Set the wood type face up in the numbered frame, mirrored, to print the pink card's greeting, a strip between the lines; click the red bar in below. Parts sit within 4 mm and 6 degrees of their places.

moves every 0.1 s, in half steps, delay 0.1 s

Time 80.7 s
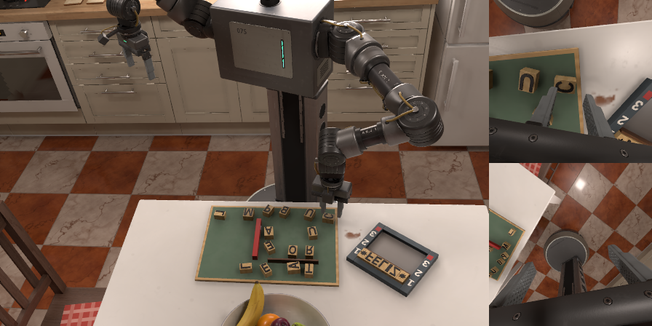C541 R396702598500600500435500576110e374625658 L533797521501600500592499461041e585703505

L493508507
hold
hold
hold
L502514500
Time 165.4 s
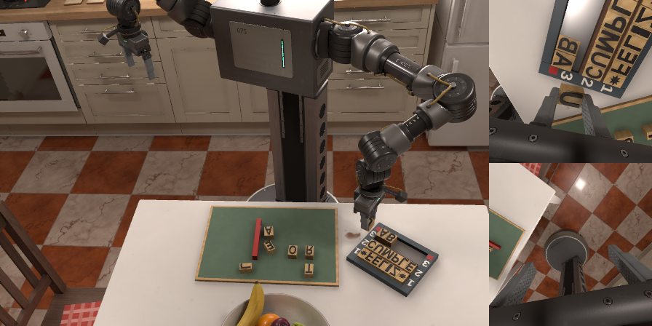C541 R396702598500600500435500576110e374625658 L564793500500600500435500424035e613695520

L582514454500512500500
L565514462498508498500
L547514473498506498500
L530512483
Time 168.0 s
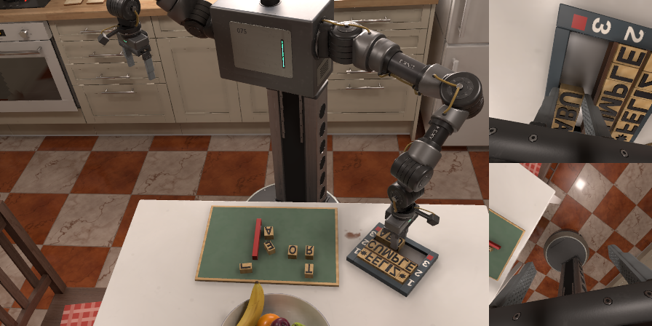C541 R396702598500600500435500576110e374625658 L579804492501600500430500429035e617698523

L500500500500500500506
hold
hold
L500496500
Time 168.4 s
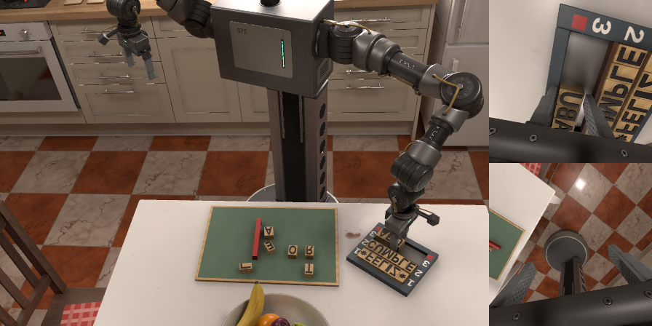C541 R396702598500600500435500576110e374625658 L579804492501600500430500429041e617698523

L498484500
L496474501500502500500
L490468501500506500500
L478472503500514500500
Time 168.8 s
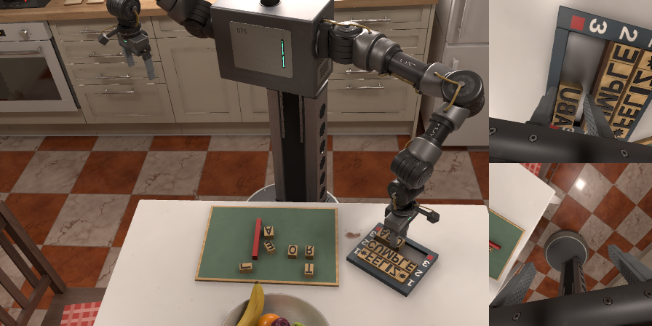C541 R396702598500600500435500576110e374625658 L579800492500600500429500430041e618696523

L456476502500526500500
L432484504500540500500
L408488503502554500500
L387488504502566500500
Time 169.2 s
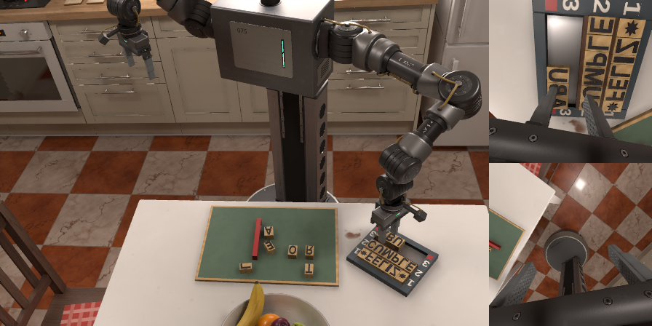C541 R396702598500600500435500576110e374625658 L566796493500600500413500451041e611696518

L373488504500574500500e406488439
L368490507500578500500
L364494508500580500500
L364496508500580500500
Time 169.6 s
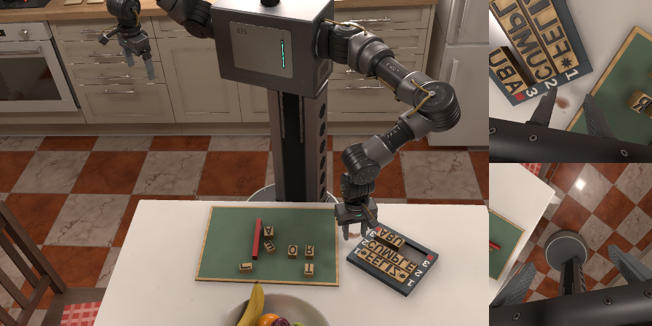C541 R396702598500600500435500576110e374625658 L540794494501600500400501502041e590694506

L363498506500580502500
L363500506500582502500
L363504506500580500500e363498478
L366506508500578500500e361496486
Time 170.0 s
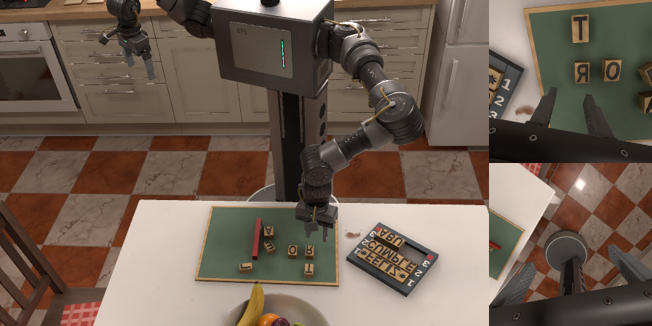C541 R396702598500600500435500576110e374625658 L513795496500600500417500555041e565694500

L374508506500574500500e368494497
Re502502502 L388510506500568500500e387502504
L408510503500556502500e406506508
L434510504500540502500
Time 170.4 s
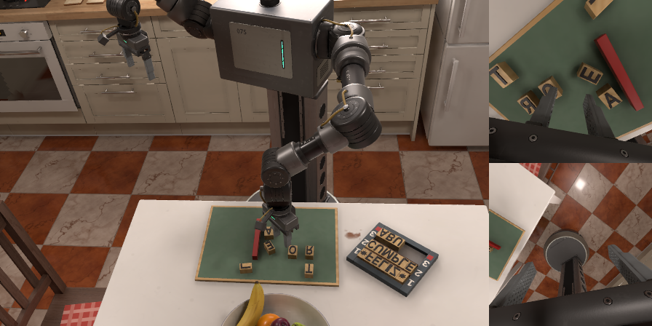C541 R396702598500600500435500576110e374625658 L490797497501600500451500587041e541694500

L460510502500526502500
L478510501500514500500
L492504499
hold
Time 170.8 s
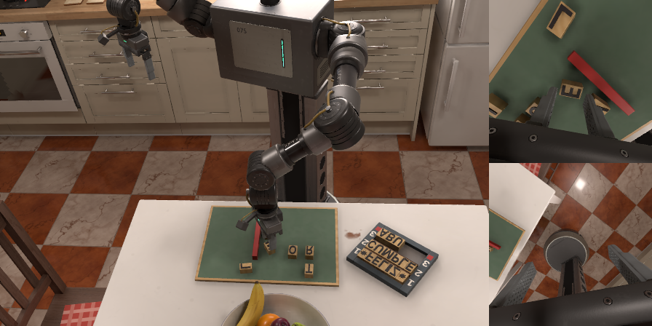C541 R396702598500600500435500576110e374625658 L484798497501600501462500593041e534695502

hold
hold
L500514500
L500526500
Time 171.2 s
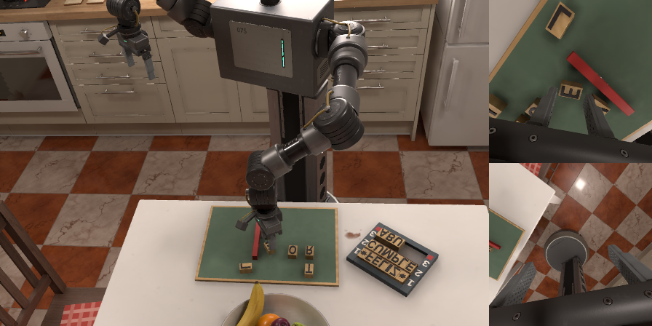C541 R396702598500600500435500576110e374625658 L484799497500600500462500592041e534696502

L500530500
L500520500
hold
L502502500
